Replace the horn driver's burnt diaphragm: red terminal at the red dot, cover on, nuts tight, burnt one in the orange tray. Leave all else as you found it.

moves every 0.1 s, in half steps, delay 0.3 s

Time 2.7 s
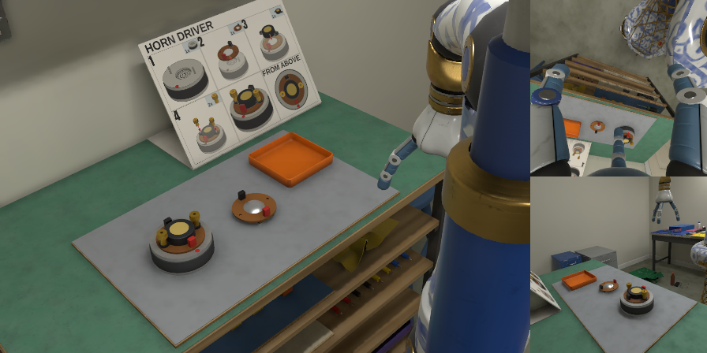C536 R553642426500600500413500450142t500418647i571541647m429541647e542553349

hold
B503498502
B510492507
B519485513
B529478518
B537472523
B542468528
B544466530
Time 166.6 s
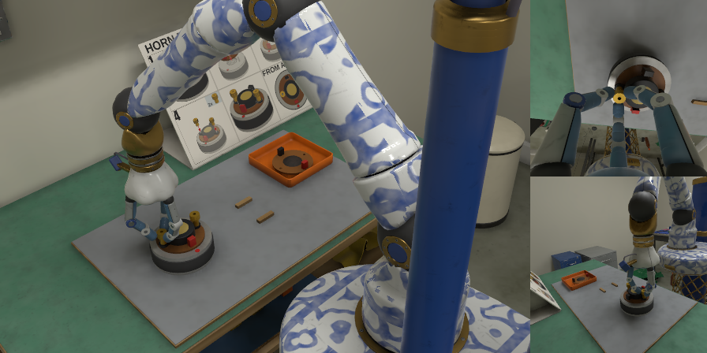C536 R442687467500600500589500545017t500484646i514509647m485508647e500574441

R500500500498380499500t500499500
R500500500498380499500t500499500e521516535
R502500501499380502500
R502498501499380502500
R500500500500380500500e518520536
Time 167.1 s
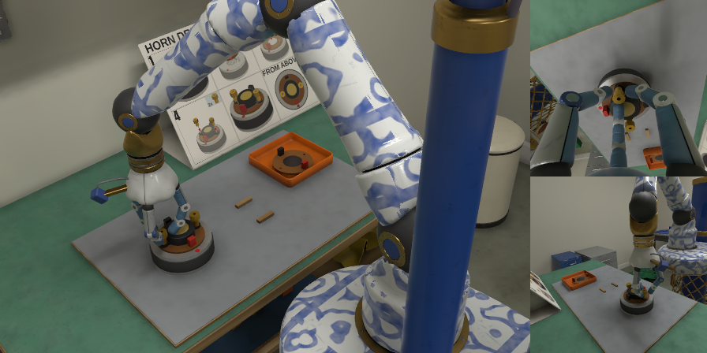C536 R442687467500600501499499600023t500481646i517510647m482510647e505576448

R500500500500380500500
R500500500498380499500
R500500500498380499500
R500500500500380500500e518528533
R500500500500382500500
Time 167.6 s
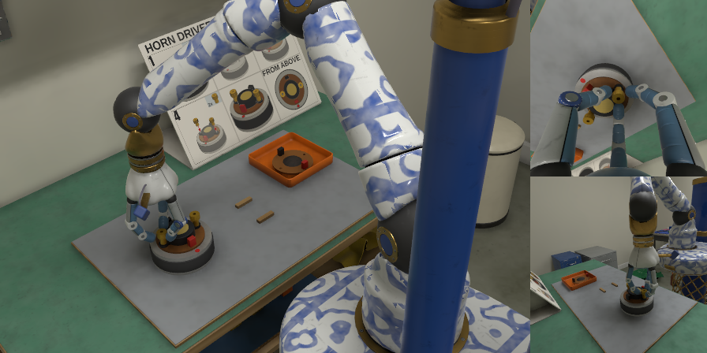C536 R442687467500600500410499543024t500480646i517510647m482510647e511581458

R500500500500380500500
R500500500500380500500e515532531
R500500500500380500500
R500500500500380500500
R500500500500380500500e511534526
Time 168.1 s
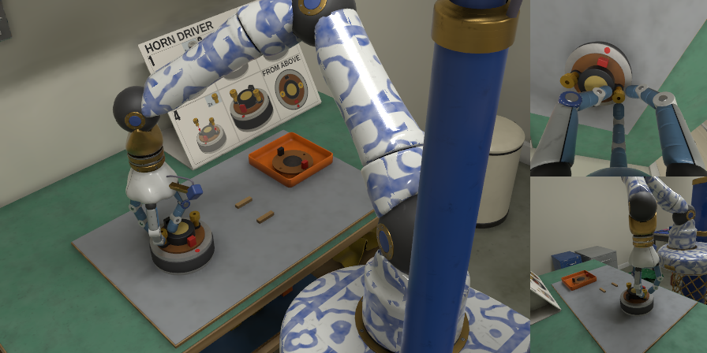C536 R442687467500600500421500439024t500480646i517510647m482510647e515588466

R500500500500380500500
R500500500500380500500
R500500500500380500500e509530519
R500500500500388500500
R500500500500430500500
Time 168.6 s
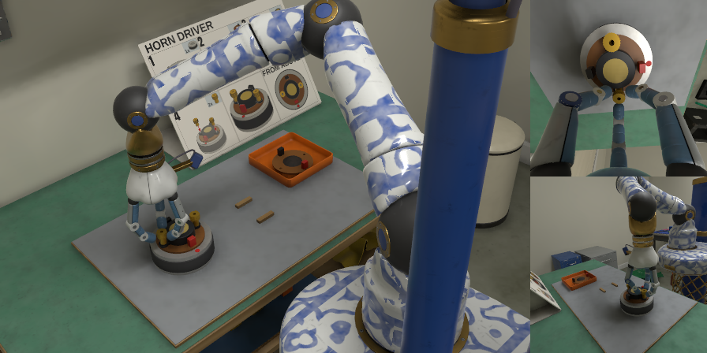C536 R442687467500600500519500402024t500480646i517510647m482510647e518597473

R501500498500474500500
hold
hold
R500500500500502500500t500502501i497498500m503498500
R500500500500504500500t500504501i495497500m505497500
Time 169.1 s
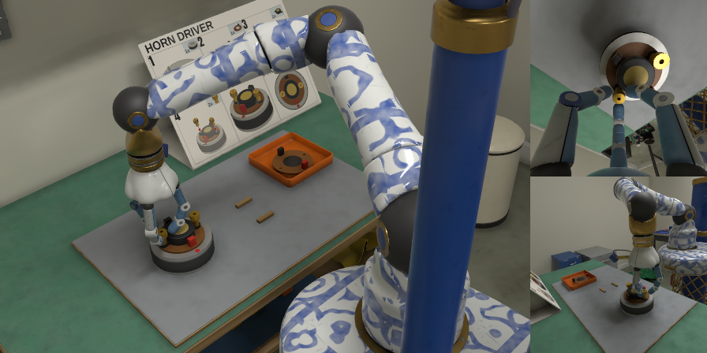C536 R442687467500600500582500443024t500480646i517510647m482510647e519602476

R500498500500504500500t500505500
R500498500500504500500t500506500i495497500m505497500
Rt500501500i495497500m501499500
R500500500500504500500t500504498i495497497m505497497
Rt500508496i491495494m510494494
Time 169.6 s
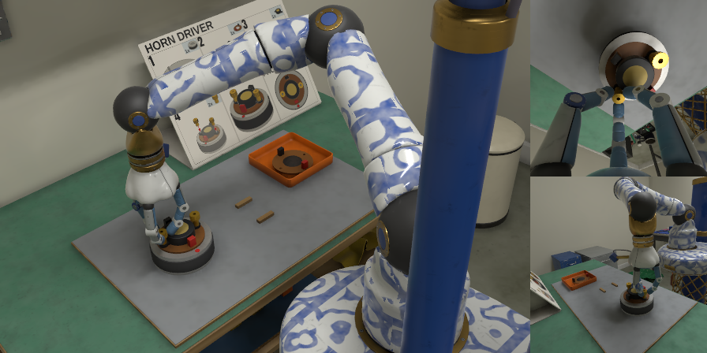C536 R442687467500600500581500441016t500484647i514508647m486508647e519602476

R500500500500510500500t500511494i488493492m513492492
R500500500500550500500t500508496i490495494m510494494e498492496
R500498500500594500500m510494494
R500498500500616500500t500508496i489495494m511493494e493472482
R500498500500620500500t500509495i487495493m512491493
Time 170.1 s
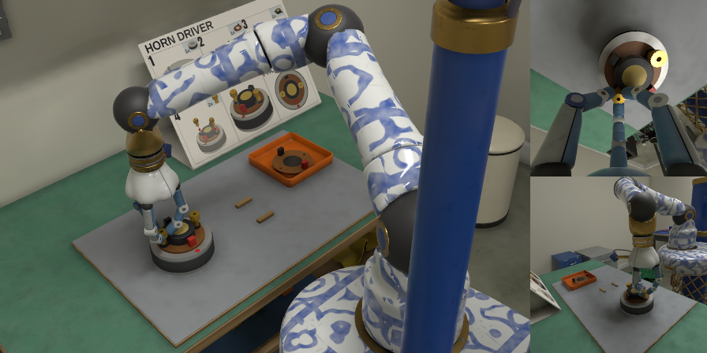C536 R442687467500600500575500434013t500485647i512507646m487508647e519601476

R500498500500620500500t500510495i485494492m513490492e491470478
R498498499500620500500
R498498499500620500500i485495492
R500498500501620498500e486470475
R500498500501620498500
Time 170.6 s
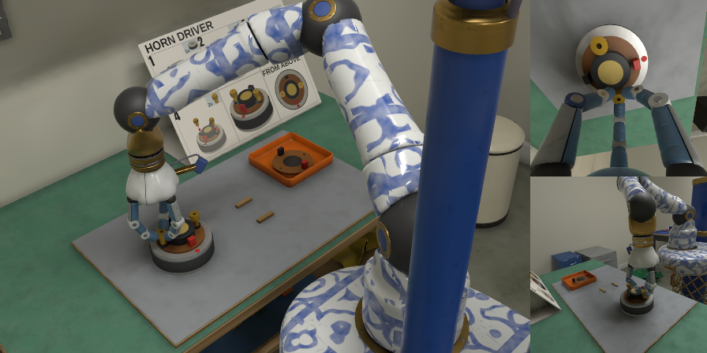C536 R442687467500600500479500402013t500486646i513506646m488509646e517594471

R500498500500620500500m512489492
R500498500502620501500e487474471
R500498500500620500500
R500498500500620500500i484496492
R500498500500618500500
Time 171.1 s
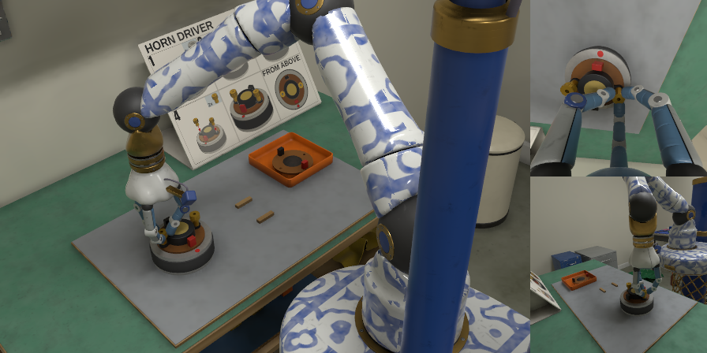C536 R442687467500600500403500475013t500486646i513506646m488508646e513586464

R500498500500618500500e484478471
R502498501500620500500
R502498501500620500500
R500498500501618498500e484484468
R500498500501618498500
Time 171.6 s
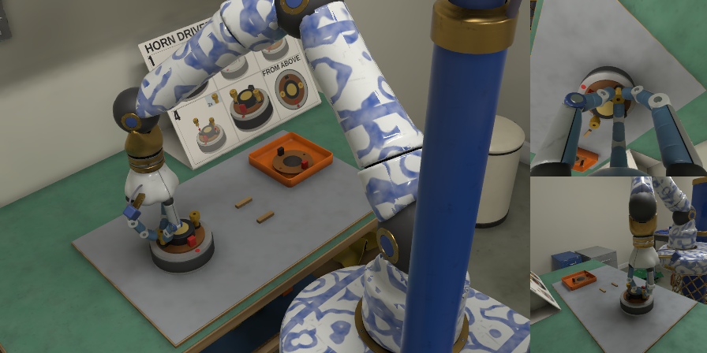C536 R442687467500600500434500575013t500486646i512507646m487508646e509580456

R502498501500620500500
R501498498502620501500
R501498498501620498500e484490471
R501498498501620498500
R501498498500618500500
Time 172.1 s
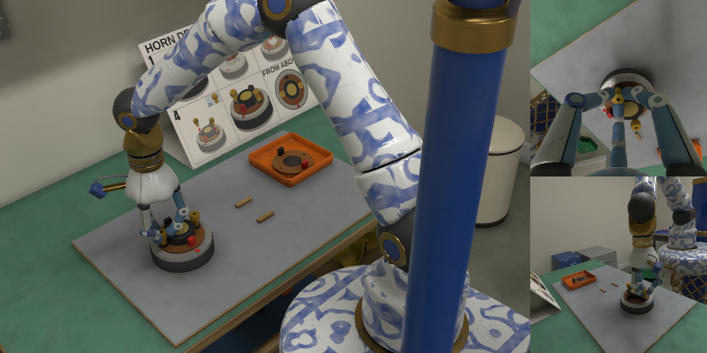C536 R441687467500600500537500593013t500486646i512507646m487508646e504576447

R501498498500618500500
R501498498500612500500
R500498497501572498500e492496484
hold
hold
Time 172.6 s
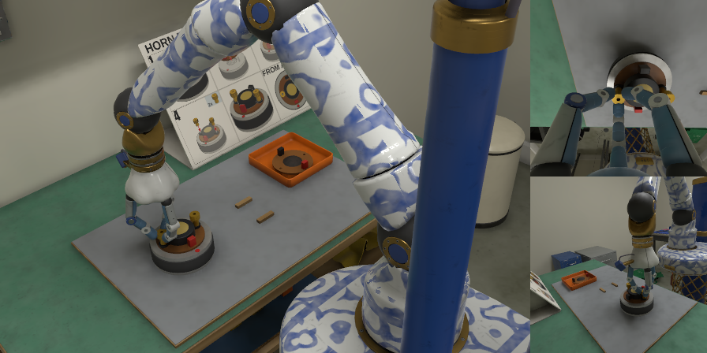C536 R442687468500600500600500510013t500486646i512507646m487508646e499574439

R500498497500498500500
Rt500508496i488497494m510492494
Rt500503499i496499498m503497498
R500498497500488500500t500499500i501500500m499500500
R500498497500446500500t500499500i501500500m499500500
R501498498500404500500t500498500i501501500m498501500
R501500498500382500500t500498500i501501500m498501500
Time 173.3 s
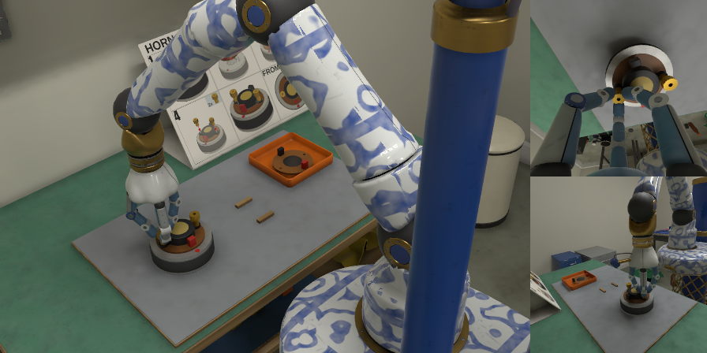C536 R442687467500600500599500488014t500485646i513507646m487508646e498574437

R500500500500378500500t500497500i502501499m497502500e521508533
R500500500500380500500
R502498501497380500500i502501499
R500500500498380499500t500499500i502501500
R500500500500380500500t500499500e519514534
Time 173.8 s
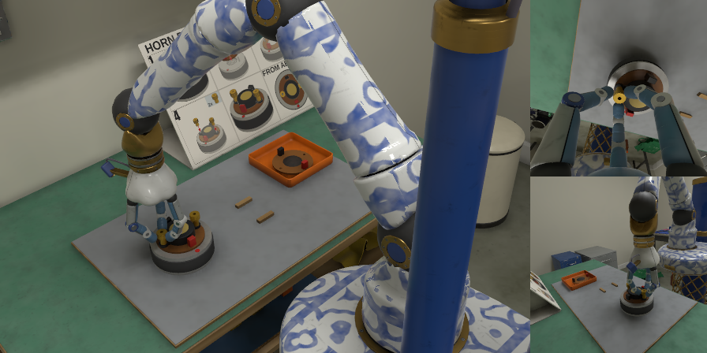C536 R441687467500600501577499564020t500482647i515509647m484509647e501574442

R500500500500380500500t500499500
R502500501497380500500t500499500
R502500501497380500500
R500500500500380500500e519520534
R500500500500380500500
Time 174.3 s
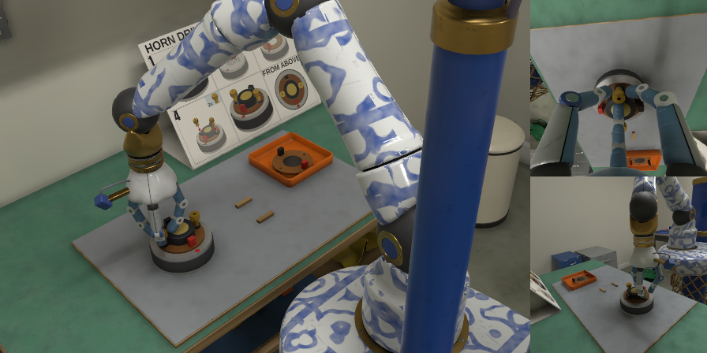C536 R442687467500600501477499597024t500480646i518510646m482510647e506577451

R500500500500380500500
R500500500500380500500
R500500500500380500500e517528535
R502500501498380499500
R500500500498380499500
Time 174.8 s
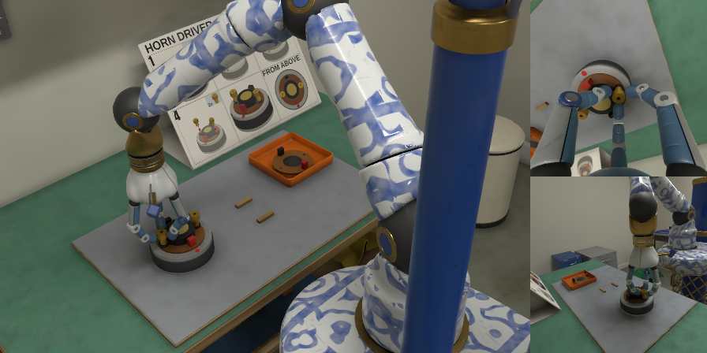C536 R442687467500600500403500523025t500480646i518510646m482510647e511583459

R500500500500380500500e514530528
R500500500500380500500
R500500500500380500500
R500500500500380500500e511534526
R500500500500380500500
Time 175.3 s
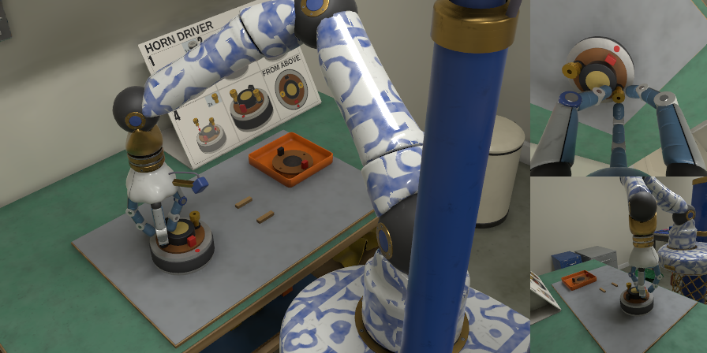C536 R442687467500600500437500423025t500480646i518510646m482510647e516590468

R500500500500380500500
R500500500500380500500e507532520
R500500500500390500500
R500500500500430500500
R500500500500474500500
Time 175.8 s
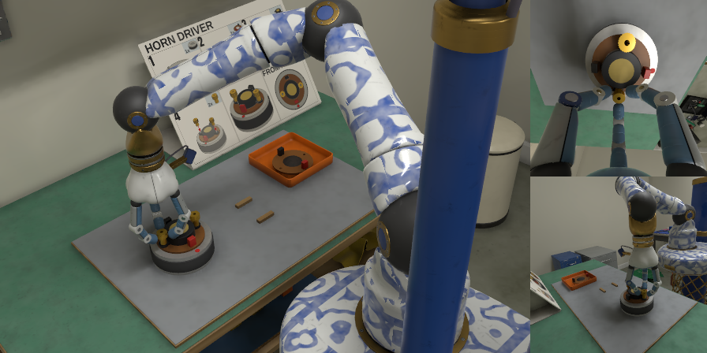C536 R442687467500600500541500409025t500480646i518510646m482510647e518598474

hold
R500500500500500500500
Rt500503500i499499501m503498500
R500498500500502500500t500505500i497498501m505497500
Ri496498500
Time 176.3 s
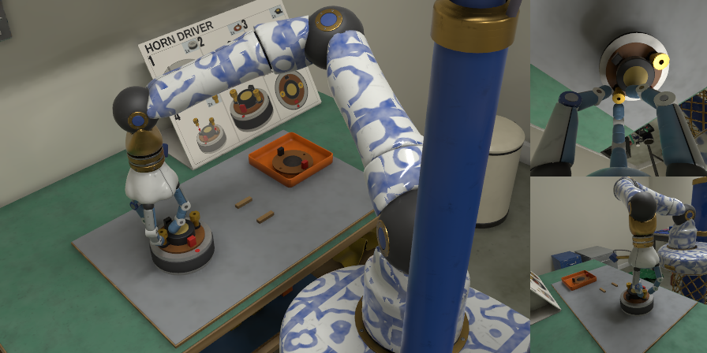C536 R442687467500600500582500442025t500480646i518510646m482510647e519602476

R500500500500504500500t500505500i495497500m505497500
R500500500500504500500t500505500i495497499m501500499
R500500500500504500500t500499500i495497500m500500499
Rt500504498i495497497m507496496
R501500498500502500500t500507496i491495495m512493494
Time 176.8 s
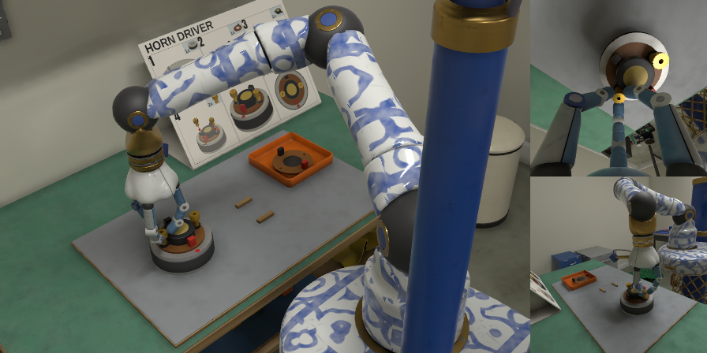C536 R442687467500600500581500441016t500484647i514508647m486508647e519602476

R500500500500512500500t500509496i491495494m513493494
R500500500500552500500m511494495e499492494
R500498500500594500500
R502498501500616500500i489495494m510493494e495472484
R501498498500618500500t500509496i488495494m512492494
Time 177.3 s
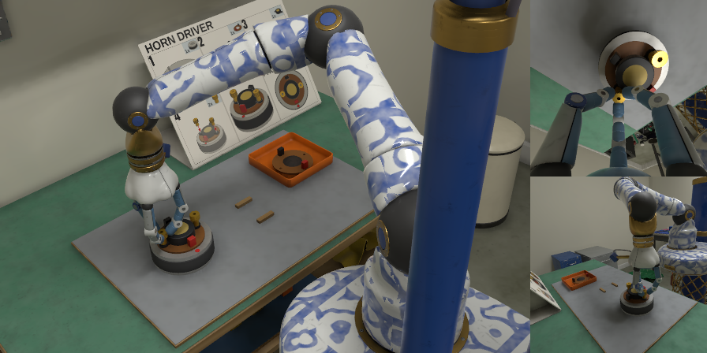C536 R442687467500600500578500437013t500485646i513507647m487507646e519602476

R501498498500620500500t500510495i486494493m513491493
R500498500500620500500t500511494i486494492e489470477
R500498500500620500500
R500498500500620500500
R501498498501618498500e487472473
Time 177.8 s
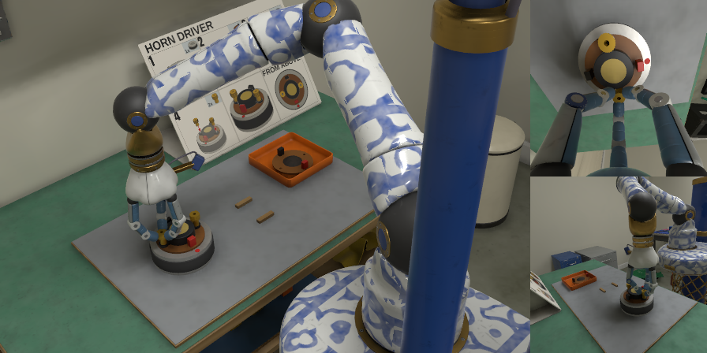C536 R442687467500600500490500401013t500486646i513507646m487507647e517594471

R501498498501618498500
R500498500500620500500
R500498500500620500500e484474471
R500498500500620500500
R500498500500620500500
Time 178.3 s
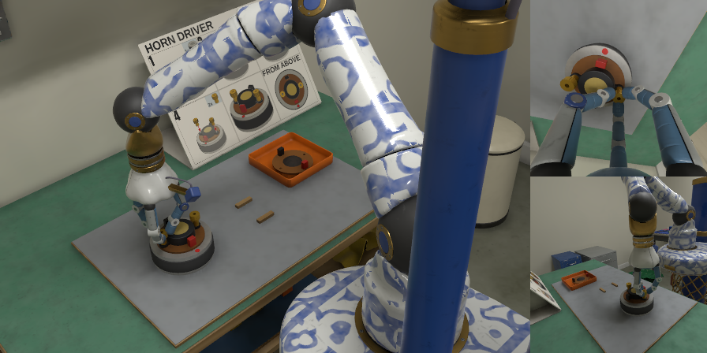C536 R442687467500600500407500464013t500486646i513507646m487507647e514587464

R498498499502620501500e483478470
R498498499500618500500
R500498500500618500500
R500498500500620500500
R500498500500620500500e483486470
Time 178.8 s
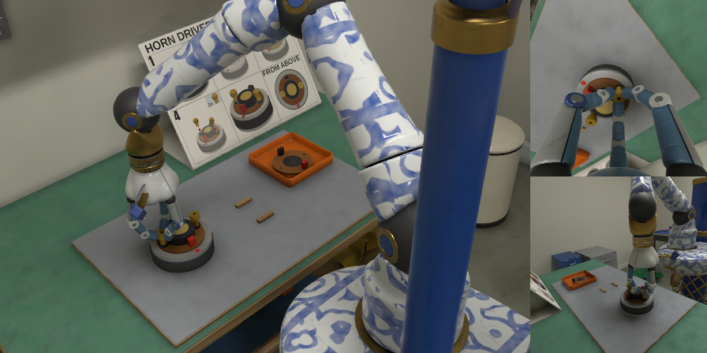C536 R442687467500600500426500567013t500486646i513507646m487507647e509580456

R498498499500618500500
R498498499501618498500
R500498500501620498500e484492471
R500498500502620501500
R500498500502620501500
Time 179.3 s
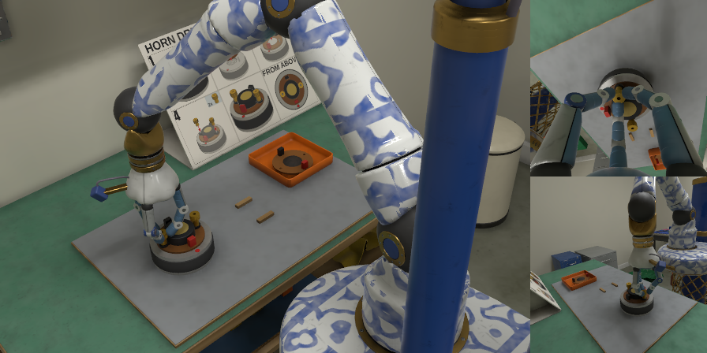C536 R442687467500600499526501596013t500486646i513507646m487507647e504576448

R500498500500618500500
R500498500500610500500
R500498500501570498500
R500498500501526498500
Rt500509496i488494494m512493494
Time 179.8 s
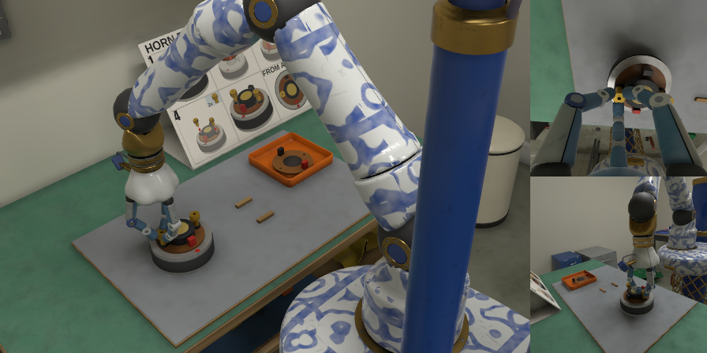C536 R442687467500600500598500520013t500486646i513507646m487507647e500574439

Rt500507497i490495495m510495495
hold
hold
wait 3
Rt500504499i495497498m505497498
R500498500500490500500t500499500i499500500m501500500e506500509
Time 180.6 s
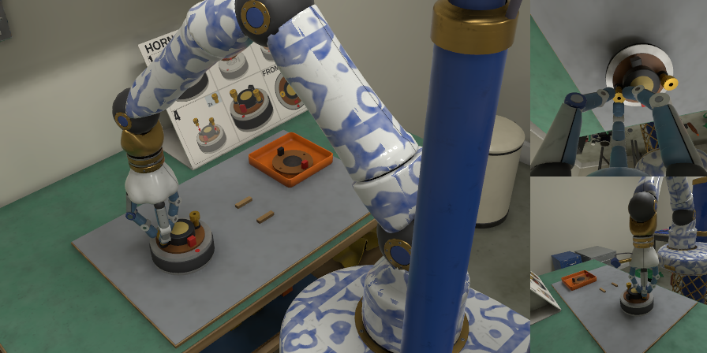C536 R442687467500600500599500489013t500486646i513507646m487507647e498574437

R500498500500450500500i501501500m499500500
R502500501500408500500t500498499i501501499m499501499
R500500500499386502500t500498499i502500499m499501499
R500500500499382502500t500497500i502500500m498502500
R502500501500382500500t500497500i503501500m497502500e521508533
R501500498500382500500i502501500
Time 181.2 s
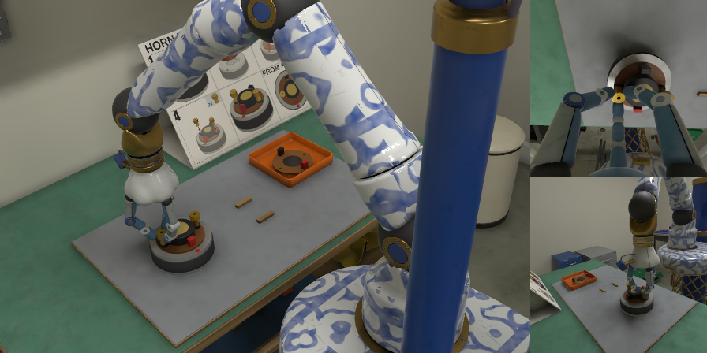C536 R442687467500600500594500534017t500484646i515509647m485508647e500574440

R500500500498384499500t500499500m498501500
R500500500500382500500
R500498500500382500500t500499501e522514534
R502500501498382499500
R500500503498384499500i500501500
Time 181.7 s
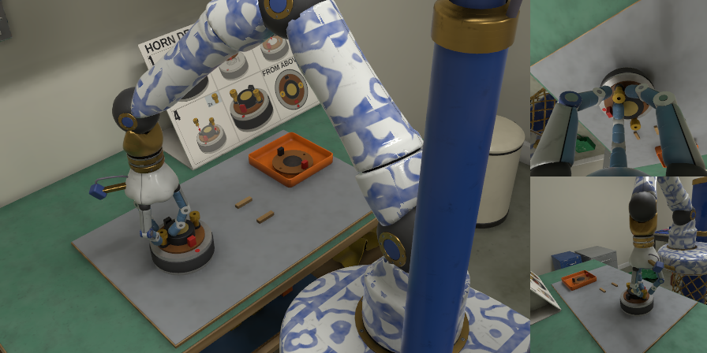C536 R441687467500600500514500599024t500481646i518509646m482510647e504576447

R500500500499384502500
R501500498499382502500e521520533
R500500500500382500500
R499500502500382500500
R500500500500384500500e517528535
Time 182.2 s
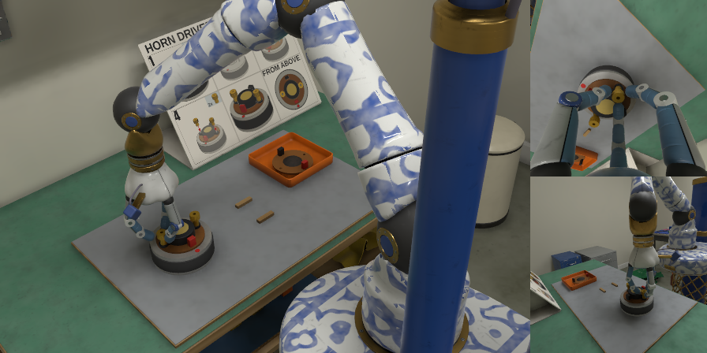C536 R442687467500600500419499558025t500480647i518510646m482510647e509580456

R503500500498384499500
R500500500500382500500
R498500499500382500500
R500500500500392500500e513530527
R502500501500432500500
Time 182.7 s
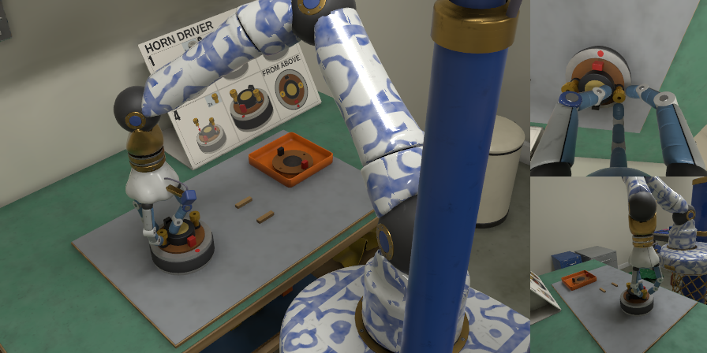C536 R442687467500600500411500455025t500480647i518510646m482510647e514587464

R502500501500474500500
hold
hold
Rt500503500i498499501m503498500
R500500500500504500500t500506500i496498501m505497500
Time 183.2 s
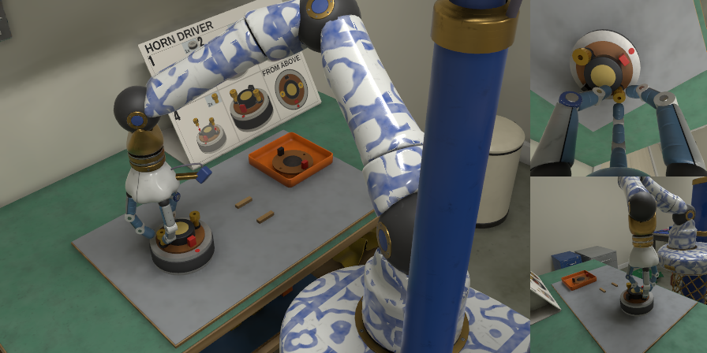C536 R442687467500600500455500411025t500480647i518510646m482510647e517592469

Ri496497500m505497500
R500500500500504500500t500506499i495496499m506497499
Rt500506499i498499499m503498499
R501500498500504500500t500504498i494497497m506497497
Rt500507496i489494494m511494494
R498498499500510500500t500511494i485491491m515491491
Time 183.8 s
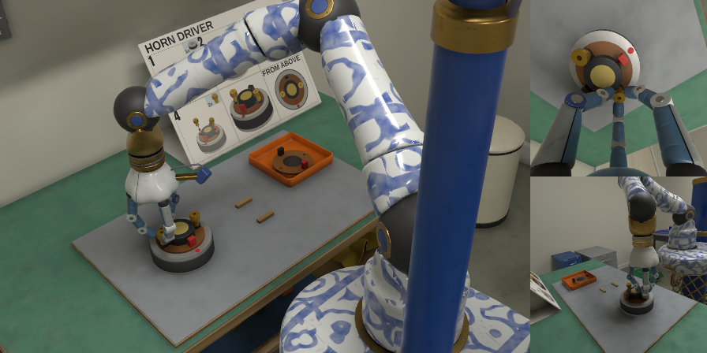C536 R442687467500600500453500412016t500485647i515508647m486508647e517592469

R500498500500550500500i486492492
R500498500500592500500e490478480
R500498500500612500500
R500498500500616500500i486494493
R501498498500618500500e484474471
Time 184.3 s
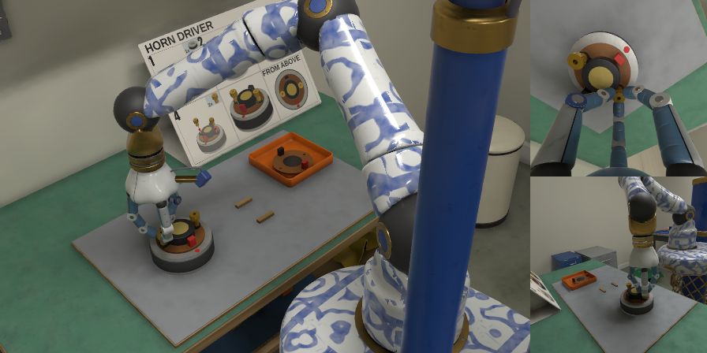C536 R442687467500600500439500421013t500486646i514507646m488507647e516590468

R498498499500618500500
R500498500500618500500
R500498500500616500500e484478471
R500498500500616500500
R500498500500616500500
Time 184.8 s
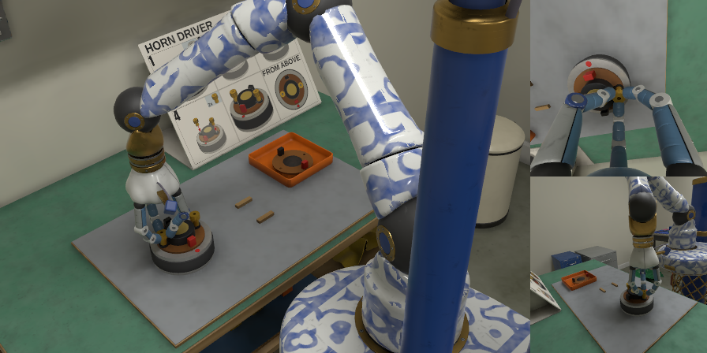C536 R442687467500600500401500515013t500486646i513507646m488507647e512583461

R498498499501616498500e483484470
R500498500501616498500
R500498500500618500500
R500498500502618501500i486494493m513491492
R500498500502616501500e484488471
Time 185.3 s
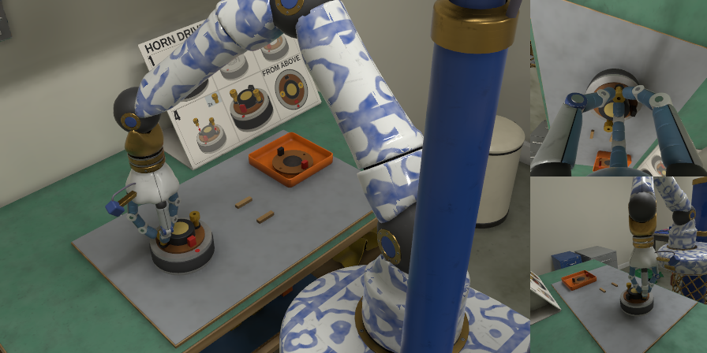C536 R442687467500600500466500594013t500486646i513507646m488507647e507578452

R500498500501616498500
R500498500500616500500
R500498500500618500500
R500498500500616500500m512489492e485494474
R500498500501608498500
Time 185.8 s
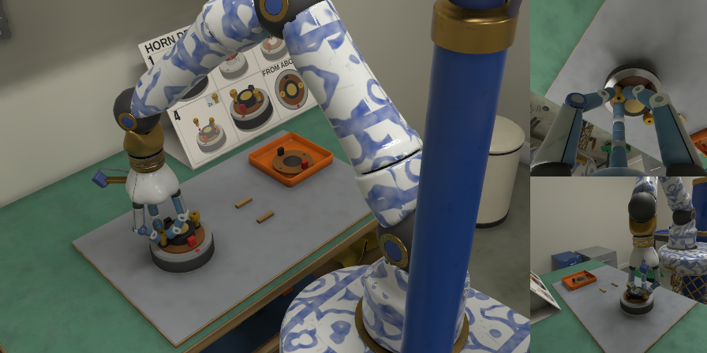C536 R442687467500600500567500575013t500486646i513507646m488508647e502575444

R500498500501570498500
Rt500509496i487497494m509488494
R500498500500504500500t500508496i487498494m507489494
Rt500509496i485498494m509491494
R502498501t500507497i488497495m508495496
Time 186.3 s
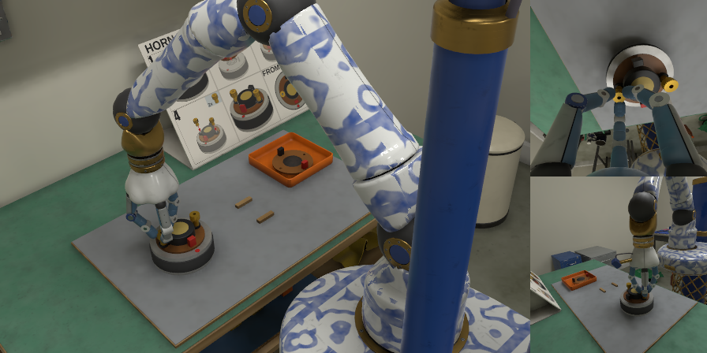C536 R442687467500600500600500490013t500486646i514506647m489509646e498574438

R502498501500498500500t500502499i496499499m503499499
R502496501t500499500i501500500m500501500
R502486501t500499500i501500500m499501500
R502476501t500498500i502501500m499502500
R501466498t500498500m498502500
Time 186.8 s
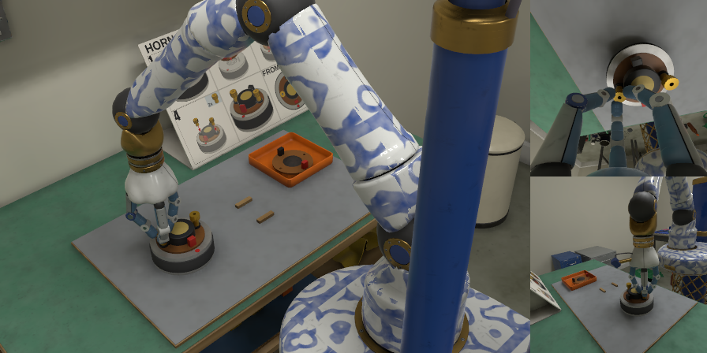C536 R442687467500600500599500489014t500486647i515507647m487504647e498574437

R501458498500498500500t500493500i505504500m494505500
R507444498500490500500t500488500i509506499m490507500
R518432496500482500500t500484500i513508499m487509500
R537428487500478500500t500484500i514508500m486509500
R556434482498476499500i509506500m490507500
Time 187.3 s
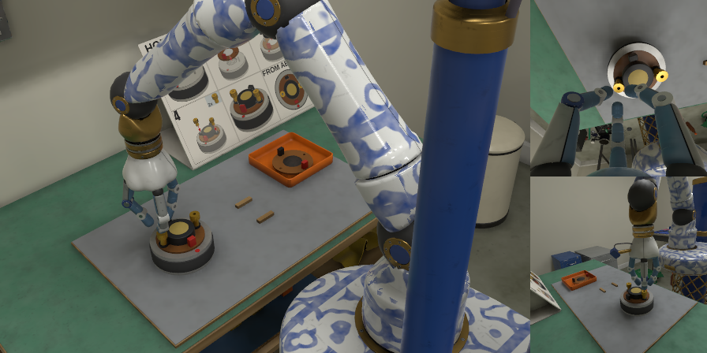C536 R442679467500600500600500490024t500480647i518510647m483508646e501571435

R571450478498474499500
R577468477498476499500
R568486478500480497500
R555496483500486497500
R538500488498492499500
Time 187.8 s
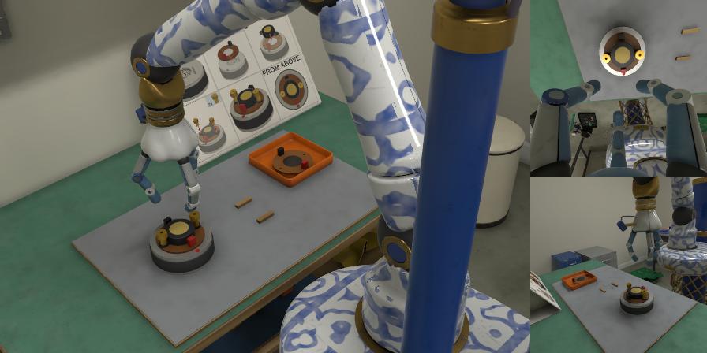C536 R455663463499600500599501512059t500462647i532519647m468518647e515561427

R525500493
R512500497
hold
hold
hold
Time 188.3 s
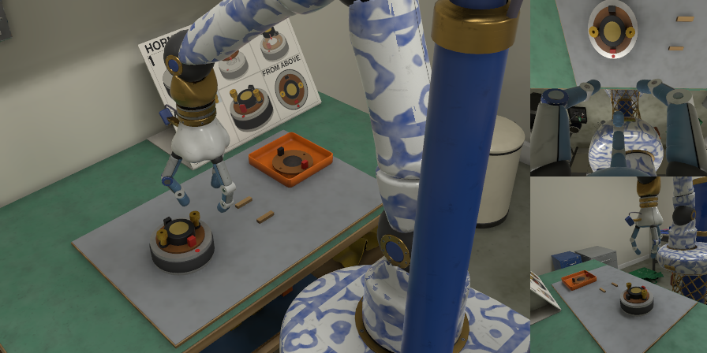C536 R466662459500600500598500521060t500462647i533519647m467519647e524556420

hold
hold
hold
hold
hold
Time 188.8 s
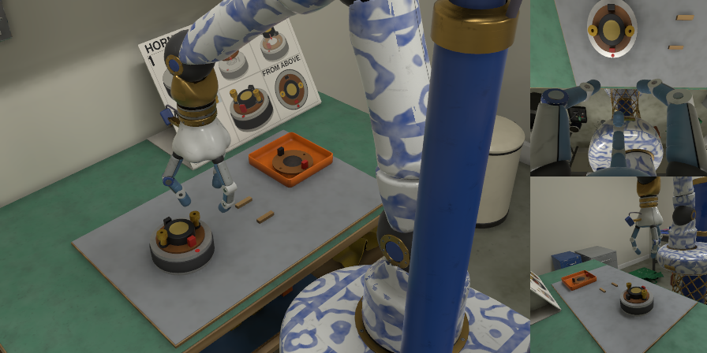C536 R466662459500600500598500521060t500462647i533519647m467519647e524556420

hold
hold
hold
hold
hold
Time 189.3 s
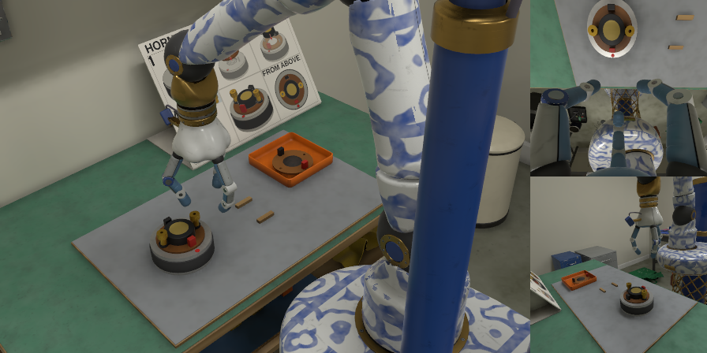C536 R466662459500600500598500521060t500462647i533519647m467519647e524556420

done
